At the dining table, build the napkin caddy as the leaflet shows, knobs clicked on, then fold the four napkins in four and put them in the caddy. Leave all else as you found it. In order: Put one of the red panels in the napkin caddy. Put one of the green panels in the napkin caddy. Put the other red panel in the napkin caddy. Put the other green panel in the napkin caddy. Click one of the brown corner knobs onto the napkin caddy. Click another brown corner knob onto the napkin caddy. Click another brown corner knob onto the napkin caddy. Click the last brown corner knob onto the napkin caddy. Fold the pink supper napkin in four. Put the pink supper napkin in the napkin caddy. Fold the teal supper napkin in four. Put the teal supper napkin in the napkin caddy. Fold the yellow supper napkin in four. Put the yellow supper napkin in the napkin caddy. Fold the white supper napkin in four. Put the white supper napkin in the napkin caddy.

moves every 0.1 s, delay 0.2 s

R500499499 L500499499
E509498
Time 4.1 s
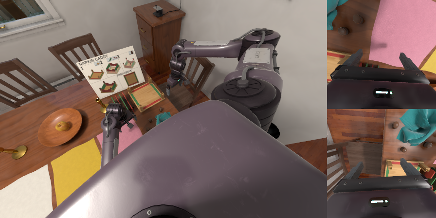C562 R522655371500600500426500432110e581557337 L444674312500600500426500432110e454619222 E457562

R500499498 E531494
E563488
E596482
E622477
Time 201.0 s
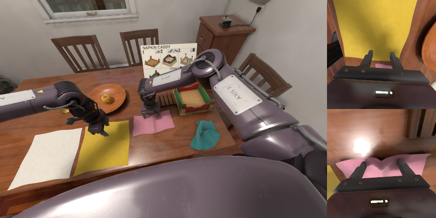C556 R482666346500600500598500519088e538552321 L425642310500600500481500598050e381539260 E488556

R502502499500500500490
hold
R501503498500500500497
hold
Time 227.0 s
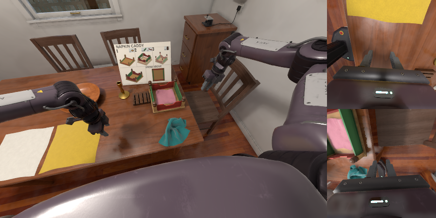C556 R570631378479598496596521519026e598539309 L424641310500600500481500598050e381539260 E488556

R498499485501504498500 L529500497500508500500
R497499480501507496506 L539501496500511500500
R497499477500508495500 L546500496500513500500
R496499475500508495509 L548500496500514500497e527498533
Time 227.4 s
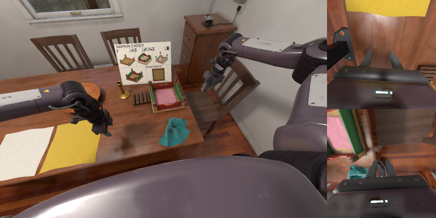C556 R569632373482598498597518514026e603538305 L434642309500600500490500599047e385539267 E488556

R495500475500508495500 L548501495500514500500e530499533
R495500476500507495500 L549500496501514500500e532500531
R494500476500507495500 L549500496500514499500e534501529
R493501476500508495505 L549501495500514499496e536503527
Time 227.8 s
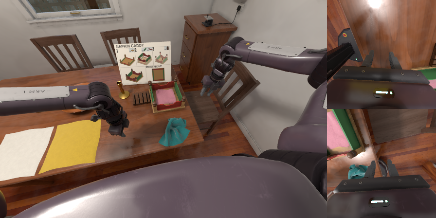C556 R567632363490599500599510502035e608538301 L455642308499600500511500599044e398539281 E488556

R492502477500508495500 L548502495500514500500e541504526
R491504476499508496500 L546503496500514500500e540504522
R485506471499509497500 L539504497500512499500
R479508466500511498500 L530504496500509499500
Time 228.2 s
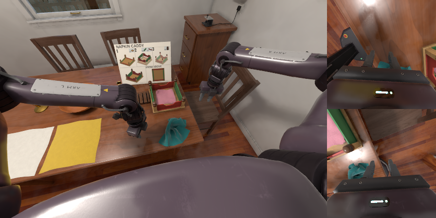C556 R564633353497600500599503490040e610539299 L477643306499600500532500595040e415540293 E488556

R474512464500512499500e497503504 L524504496501507500500
R470515464500512500500e493503508 L520505497501507500500
R468517465500512500500 L519505498500507500500
R468518466500512500500 L518505498500506500500
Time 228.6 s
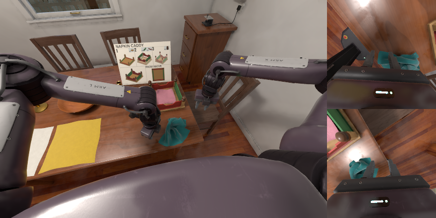C556 R554638339500600500596500473040e609541300 L490645305500600500545500589040e426542297 E488556

R469518469500511500500 L517505498500505499500
R472516471500510500500 L516505497500505499500
R478511478500508500500 L512504497500504500500
R487506486500505500500 L507502498500502500500
